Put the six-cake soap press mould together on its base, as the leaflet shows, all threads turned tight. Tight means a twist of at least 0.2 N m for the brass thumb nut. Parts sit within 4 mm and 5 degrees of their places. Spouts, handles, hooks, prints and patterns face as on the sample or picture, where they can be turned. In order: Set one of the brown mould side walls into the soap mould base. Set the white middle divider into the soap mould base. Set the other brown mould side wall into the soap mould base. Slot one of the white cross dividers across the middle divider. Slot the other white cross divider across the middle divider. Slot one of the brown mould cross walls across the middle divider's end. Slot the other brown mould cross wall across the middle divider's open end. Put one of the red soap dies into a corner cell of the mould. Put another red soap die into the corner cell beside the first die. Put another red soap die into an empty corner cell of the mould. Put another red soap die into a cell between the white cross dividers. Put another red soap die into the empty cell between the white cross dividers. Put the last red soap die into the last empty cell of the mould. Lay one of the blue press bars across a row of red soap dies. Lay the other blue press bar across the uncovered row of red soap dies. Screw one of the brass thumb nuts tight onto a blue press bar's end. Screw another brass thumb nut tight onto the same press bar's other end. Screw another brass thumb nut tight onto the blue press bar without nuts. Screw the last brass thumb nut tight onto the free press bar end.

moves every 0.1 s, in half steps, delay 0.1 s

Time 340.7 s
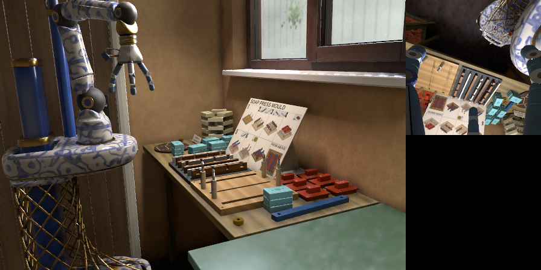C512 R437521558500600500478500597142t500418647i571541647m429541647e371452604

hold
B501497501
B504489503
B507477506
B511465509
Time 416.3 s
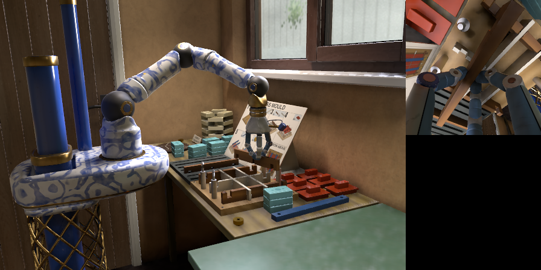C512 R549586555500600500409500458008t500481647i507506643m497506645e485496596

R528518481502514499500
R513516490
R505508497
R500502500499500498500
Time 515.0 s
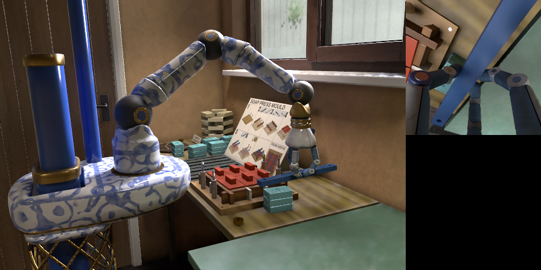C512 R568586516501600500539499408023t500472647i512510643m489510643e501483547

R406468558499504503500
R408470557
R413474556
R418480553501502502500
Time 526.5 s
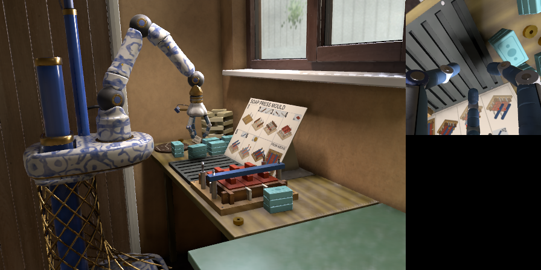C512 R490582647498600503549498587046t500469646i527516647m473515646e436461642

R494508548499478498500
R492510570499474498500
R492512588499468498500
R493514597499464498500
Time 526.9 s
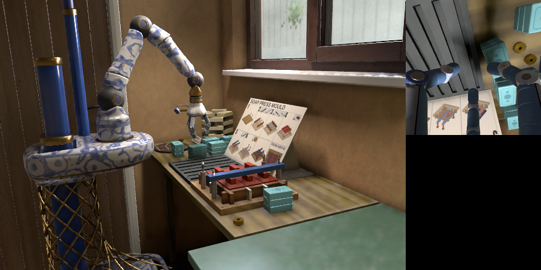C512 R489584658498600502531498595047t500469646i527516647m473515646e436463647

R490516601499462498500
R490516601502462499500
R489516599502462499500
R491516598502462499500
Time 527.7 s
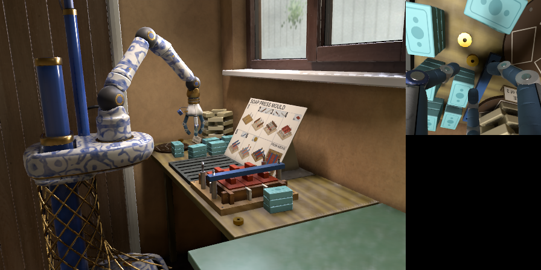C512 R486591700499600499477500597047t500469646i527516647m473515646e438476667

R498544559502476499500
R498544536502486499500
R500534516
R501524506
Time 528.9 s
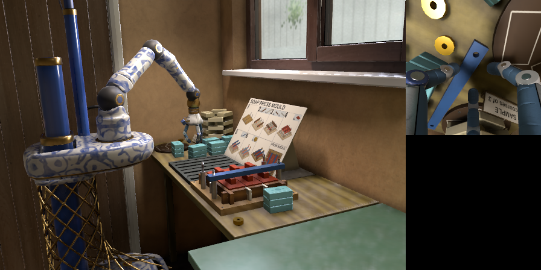C512 R487607712500600500462500592047t500469646i527516647m473515646e443487675

R504532500
R504528500
R503524501
R500518500
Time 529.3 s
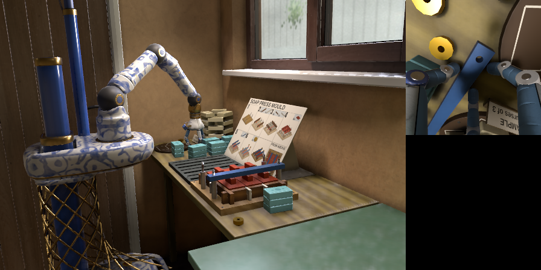C512 R488613712500600500462500592047t500469646i527516647m473515646e445491676

R500510500
hold
hold
Rt500502500i498499500m502499500
Rt500508500i493496500m507496500
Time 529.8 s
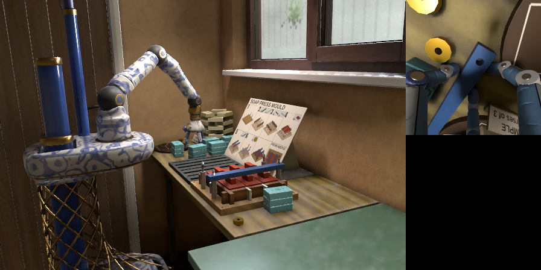C512 R488614712500600500462500592046t500469646i527516647m473515646e446492677

Rt500506500i495497500m505497500
Rt500505499i492496498m506497498
Rt500510495i485491493m514492493
Rt500517492i478487488m521487488
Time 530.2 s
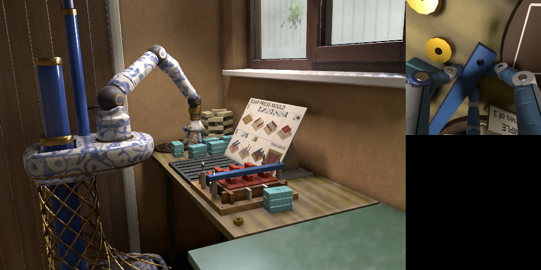C512 R488614712500600500462500592033t500474646i520513645m480513645e446492677

Rt500518492i483487490m518487490
Rt500521491i488487493m512487493
Ri493487495m507487495
Rt500520491i494487495m505486495
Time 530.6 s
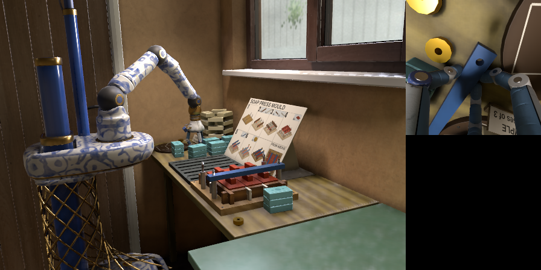C512 R488614712500600500462500592023t500474646i511511643m489512642e446492677

Ri495486495m505485495
hold
R500494500i495485495m504484495
R499490498
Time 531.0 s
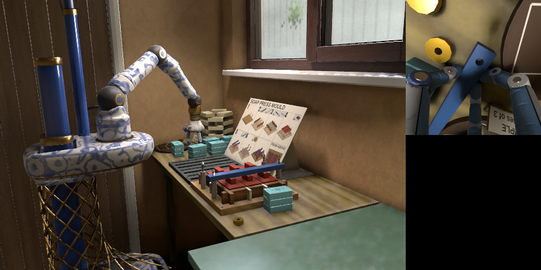C512 R488614712500600500462500592023t500473646i512511643m489511643e446492677

R497484499499502503500t500521491i496485495m503484495
R495482499499502505500
R493482500497502506500i498485495m502484495
R488482500497502506500
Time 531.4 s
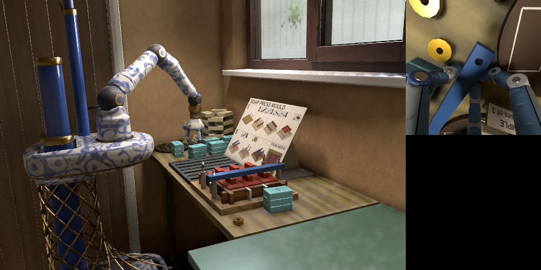C512 R487611712497600499463500593023t500473646i512510643m488510643e445490676

R478486499497502506500t500522490i499485496m501483495
R471490498499504505500t500521491i487490491m513490491
R466494497498506504500
R460496498498506504500
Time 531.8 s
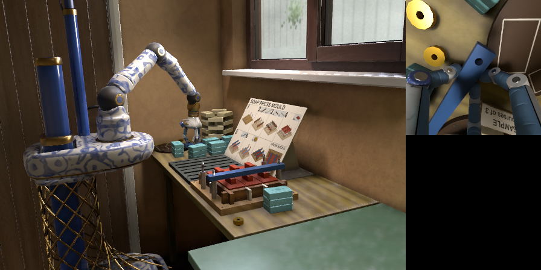C512 R481609711493600497466500594021t500473646i509511642m491511642e443488676

R456496500499506503500i491488493m509489493
R453498502499508503500i493487493m507488494e472486507
R452498505500510500500
R451496508500512500500
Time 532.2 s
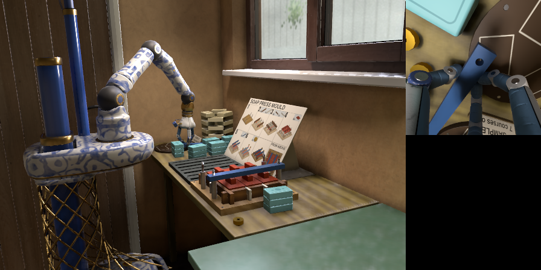C512 R471609712492600497471500596020t500473646i508511642m492511641e438486677

R450496509499512503500t500521491i494487494m506487494
R450498509499510503500
R452498510500510500500
R452496510500510500500i495486493m505486494
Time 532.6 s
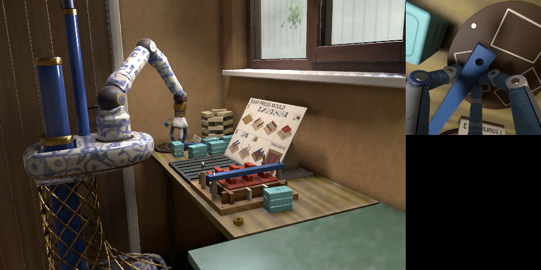C512 R461609714491600498479500598020t500473646i508511642m492511641e432483678

R457496509500508500500
R458496508501508502500
R463498508499506503500
R467498508500506500500
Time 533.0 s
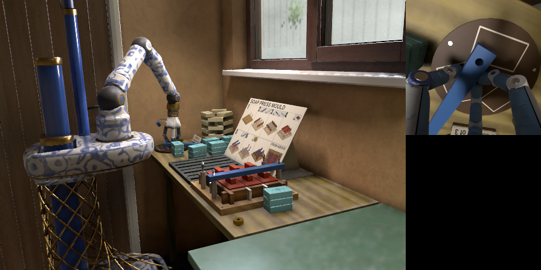C512 R452608716490600499485500599019t500473646i508511642m492510641e428482679

R474500506i496486494m504486495
R479502503501504497500
R485506502500502493500
R491508501501502490500
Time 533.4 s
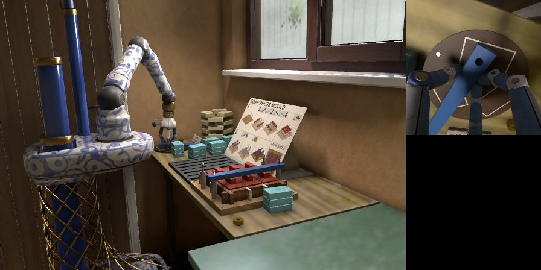C512 R448609717493600499487500599019t500473646i508510642m492510642e424481680

R495508499503500489500
R497508499501500490500i497485495m503486495
Rt500521491i491489493m508490493
hold
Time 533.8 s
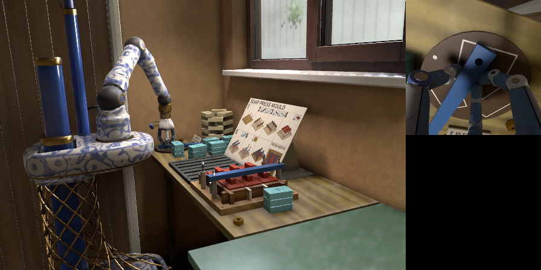C512 R447611717500600500487500599020t500473646i508510642m492511642e420481681

hold
R501500497t500515494i493492495m506493495
Rt500505499i498497499m502497499
Rt500499500i501500500m499500500
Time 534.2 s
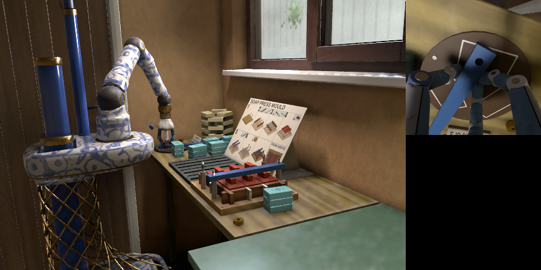C512 R447611717499600500487500599020t500473646i508511642m493512641e420481681

Rt500498500m498500500
Rt500498499i502501500m497500500
Rt500498499i502501500m497500500
Rt500495500i508503502m491503502
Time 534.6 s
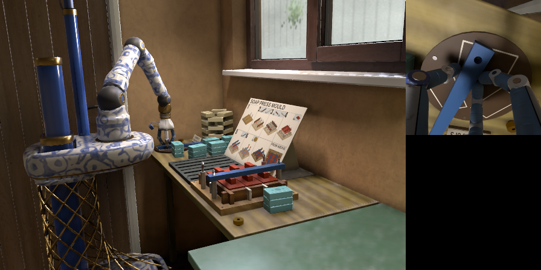C512 R447611717499600500488500599025t500470646i510512642m491513642e420481681

Rt500494500i514504503m483505504
Rt500496500i514504503m484504504
Rt500500501i511502503m489502503
Rt500502501i507501502
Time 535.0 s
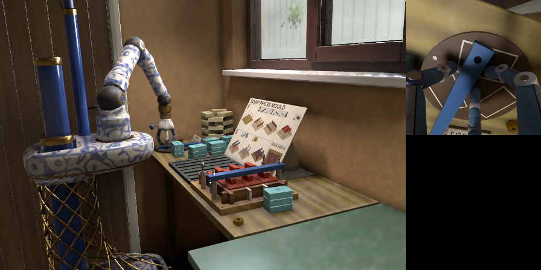C512 R447611717499600500488500599047t500465646i524516645m475517646e420481681

R508494502t500502500m497500501
R518488503
R539486507
R557486510i501500500
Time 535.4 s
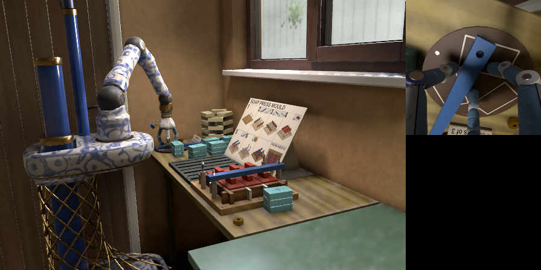C512 R451609718500600500488500599049t500467647i528516647m472517647e422481680

R570488512
R572488511e529516502
R563492509
R551496507
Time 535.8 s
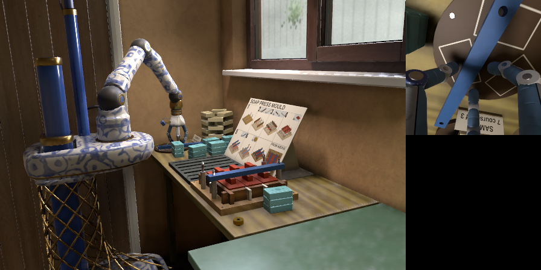C512 R465607720499600499488500599049t500467646i528516647m472517647e428484681

R535500505
R520500502
R509500499
hold
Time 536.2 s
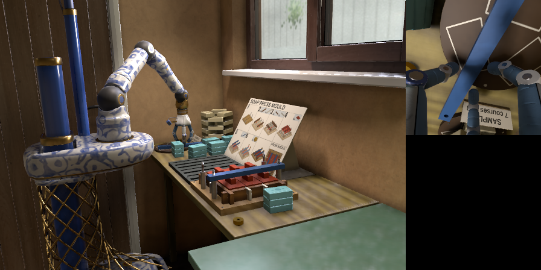C512 R470607721499600500487500599049t500467646i528516647m472517647e431486681

R500500500
hold
hold
hold
R500502500502496499500
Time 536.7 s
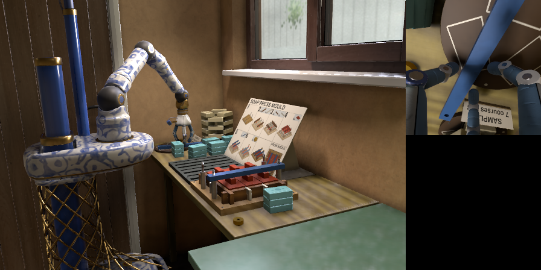C512 R471607721499600500488500599049t500467646i528516647m472517647e431486681

R498504501502492499500
R498510501500492500500
R498514504500492500500
R499518503
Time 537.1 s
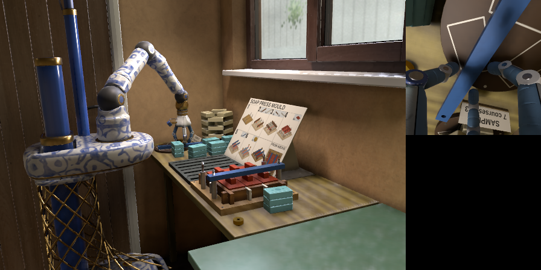C512 R470609721500600500482500598049t500467646i528516647m472517647e432487681

R500518500
R499512498
hold
hold
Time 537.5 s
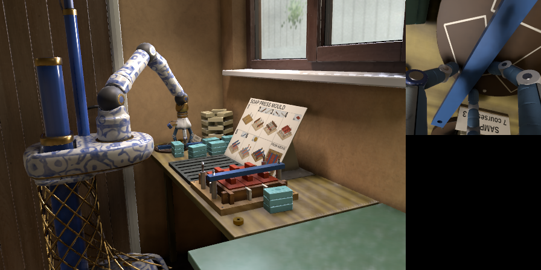C512 R470611721500600500481500598050t500467646i528516646m472517646e433488682

Rt500503500i498499500m502499500
Rt500508500i493496500m507496500
Rt500512500i490494500m510494500
Rt500508500i493496500m507496500
Rt500505498i493496497m507496497
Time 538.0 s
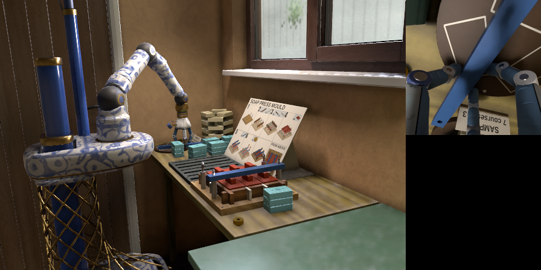C512 R470611721500600500481500598037t500474647i523514647m477514647e433488682

Rt500512493i485490491m514490491
Rt500518490i480486487m520486487
Ri485488490m515488490
Rt500522491i489487493m511488494
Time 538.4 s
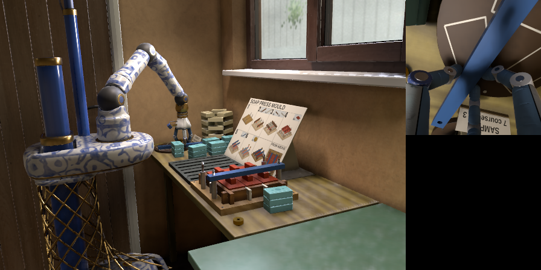C512 R470611721500600500481500598024t500474646i513511642m487512642e433489682

Rt500520492i488488492m512489493
hold
R500498500
R499488498i490488493m508488494
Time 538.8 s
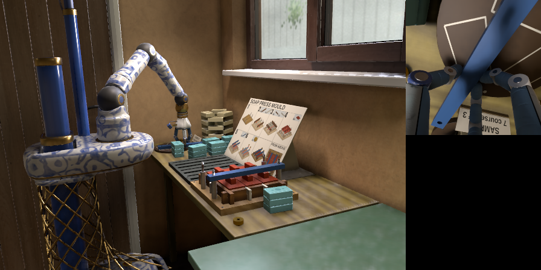C512 R470611721500600500481500598021t500474646i510512642m491512641e433488682

R500474496
R503450482500498500500
R510428466500496500500
R518420448500496500500m508489493
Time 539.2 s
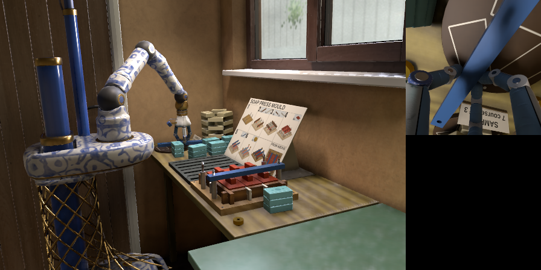C512 R470605719500600500480500598021t500474646i509511642m491511642e431482677

R525422432500496500500
R528434418498496501500
R532448409498496501500e500456444
R535466402497496499500
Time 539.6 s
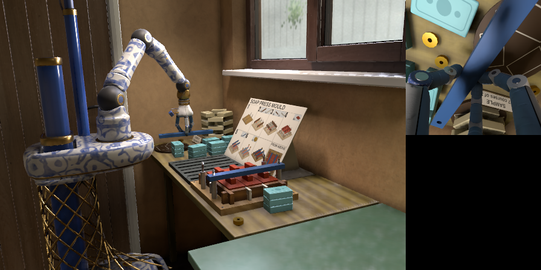C512 R476590704500600501478499597020t500474646i509511642m492511641e431470664

R538480399497496499500
R538488396498496501500
R538490396500496500500
R537490397500496500500
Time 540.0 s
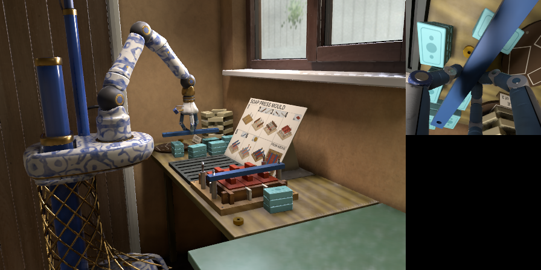C512 R483586682500600500475500597020t500474646i509511642m492511641e435465653

R536490395498496501500
R537492397497496499500
R537492397497496499500e516494465
R537490397e516496465
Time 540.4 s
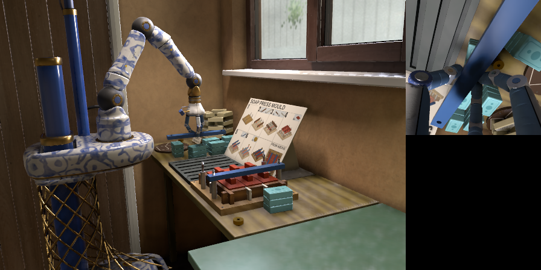C512 R491585661500600500472500596020t500474646i509511642m492511641e438463644

R537490397500496500500e518498464
R537490397e520500460
R537490397499496498500
R535490398497496499500
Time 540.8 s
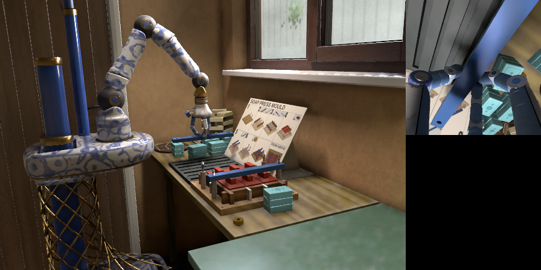C512 R498584639500600501469499595020t500474646i509511642m492511641e443463635

R534492396497496499500
R536492395499496498500
R536492395500496500500
R535490398
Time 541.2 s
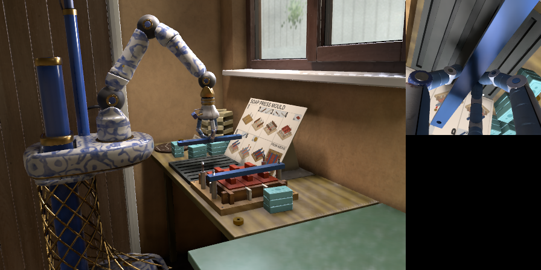C512 R506582617500600500466500594020t500474646i509511642m492511641e448464626

R535490398497498499500
R537492397497496499500e531520466
R536492395e534524464
R535494398e533526457
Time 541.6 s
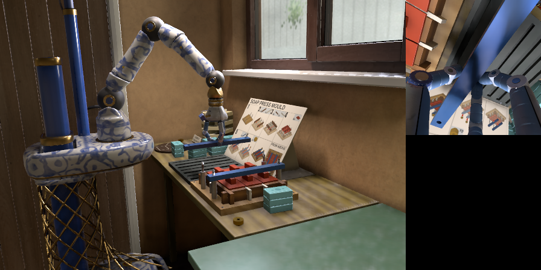C512 R513581596499600500464500593020t500474646i509511642m492511641e455469618

R535494398e531528454
R534496403499500498500e531532454
R530496413e527532456
R524496427e523528463
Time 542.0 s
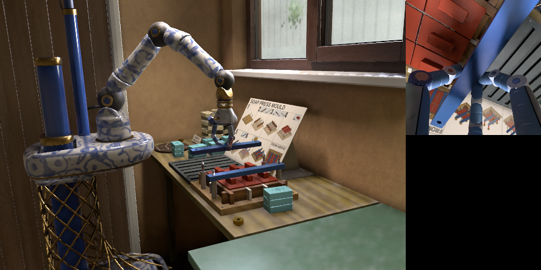C512 R520580575499600500464500593020t500474646i508511642m492511641e462475608

R518496443
R513496462
R507496477
R504496491
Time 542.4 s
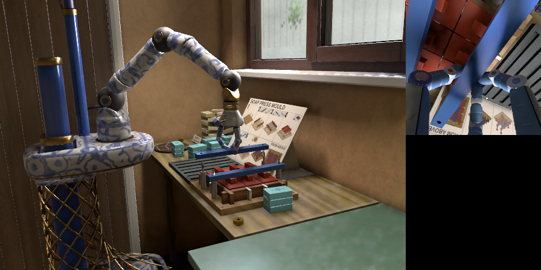C512 R524580564500600500464500593020t500474646i508511642m492511641e464479603

R501498497
hold
hold
R498500501497500499500
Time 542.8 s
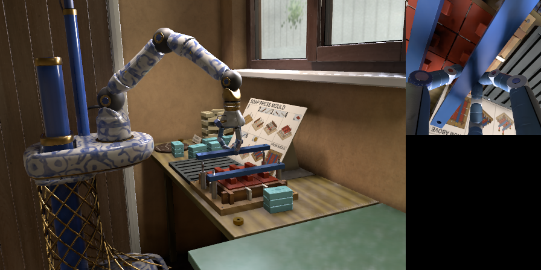C512 R524580563500600499464500593020t500474646i508511642m492511641e464479603

R499502503496500498500
R499504503494500497500
R499506503494500497500
R498510501
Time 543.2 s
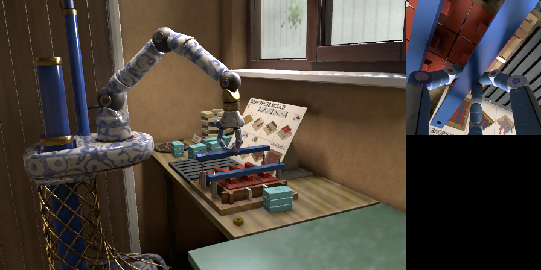C512 R524582563502600496464505593020t500474646i508511642m492511641e464479604

R500510500497500499500
R500510500
R498508501
hold
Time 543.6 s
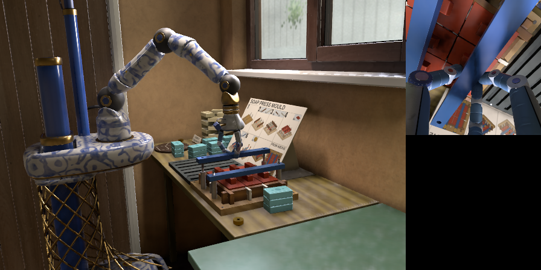C512 R524584563502600495464506593020t500474646i508511642m492511641e465479605

hold
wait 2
R500506500
R500516500
R500520500
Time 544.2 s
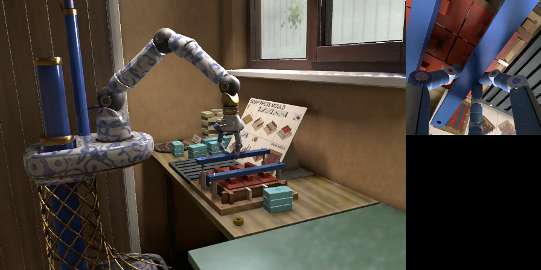C512 R524586563502600495464506593020t500474646i508511642m492511641e466480604

R500518500
R499512503
R500506504
hold
